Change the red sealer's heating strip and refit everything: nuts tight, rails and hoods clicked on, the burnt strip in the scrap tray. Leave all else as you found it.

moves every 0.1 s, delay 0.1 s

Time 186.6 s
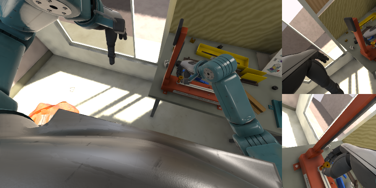C565 R552617326500600500483500599018t515530624i524562625m507563626e593598246 L481566320500600500477500403096t515512623i521394624m504394625e411548313

R500503500
hold
hold
hold
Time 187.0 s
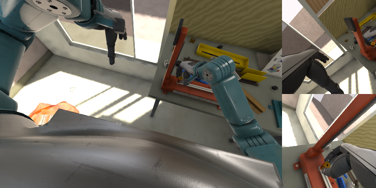C565 R552619326500600500483500599018t515530624i524562625m507563626e593598246 L481566320500600500477500403096t515512623i521394624m504394625e411548313

R500504500
R500507500
R500507500
R500505500
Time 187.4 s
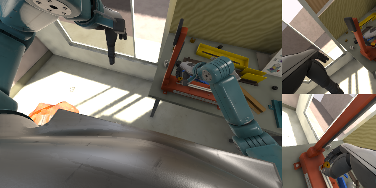C565 R552620326500600500483500599018t515530624i524562625m507563626e592598245 L481566320500600500477500403096t515512623i521394624m504394625e411548313

hold
hold
R500500500505516500500t501509498i499496499
R500500500509533500500t501510497m499494498
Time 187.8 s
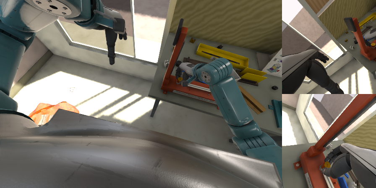C565 R552621326500600500483500599018t515530624i524562625m507563626e592599245 L481566320500600500477500403096t515512623i521394624m504394625e411548313

R500500501507540499500t501511497
R501500501503541499500
R501500501501541499500
R501500501501539499500
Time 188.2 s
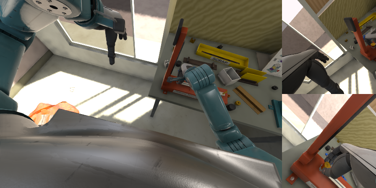C565 R552621326503600507534492594017t515529624i524562625m506562626e579605243 L481566320500600500477500403096t515512623i521394624m504394625e411548314

R501499501501525499500
hold
R501500501500502500500
hold
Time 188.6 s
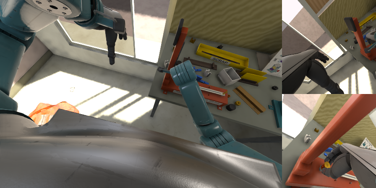C565 R552621326506600506565491575017t515530624i524562625m506562626e568606247 L481566320500600500477500403096t515512623i521394624m504394625e411548313

Rt501508498i499497499m500496498
R501499501500504499500t500503500i500499500m500499500
R501499501500506499500t500499500i500501500m500501500
R501500501501501500500t500499500i500502500
